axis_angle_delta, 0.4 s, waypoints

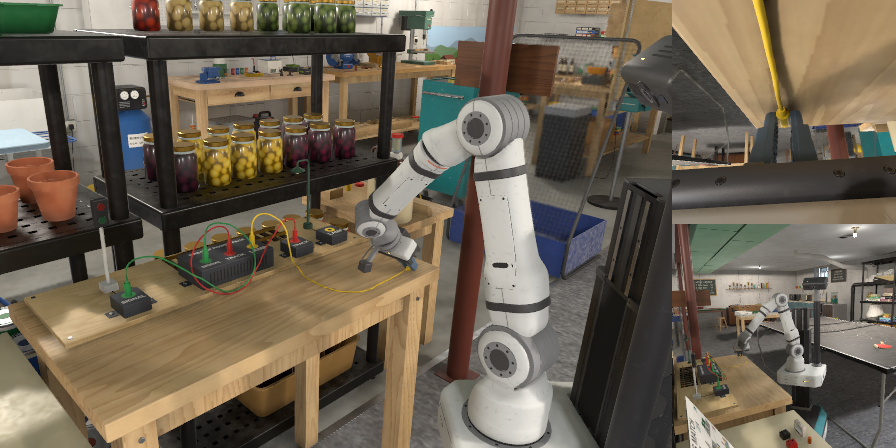R 203 -400 17, -50 -49 -71, 71 -71 -1, 12. Base. Camera 406 851 592, -1 -94 -35, -100 0 3

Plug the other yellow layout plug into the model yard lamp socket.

position: 0.0 -0.1 0.9; rotation: 0.01 -0.83 -0.55 1.8; gripper: 0.0
